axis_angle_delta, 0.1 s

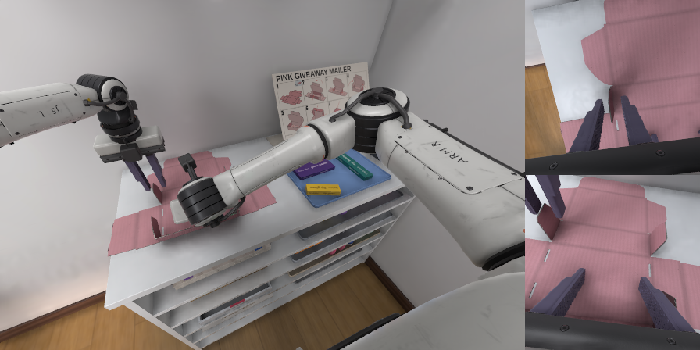R 527 -21 18, 64 0 -77, 0 -100 0, 92. L 627 104 59, 8 0 -100, 0 -100 0, 30. Base. Head -22 42. Camera 145 -32 448, 69 -28 -67, -37 -93 0

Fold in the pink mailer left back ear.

right position: -0.1 -0.1 -1.6; rotation: -0.01 0.99 0.14 1.7; gripper: 9.3
left position: 0.2 0.1 -1.2; rotation: 0.66 -0.68 0.32 0.5
base: 0.0 0.0 0.0
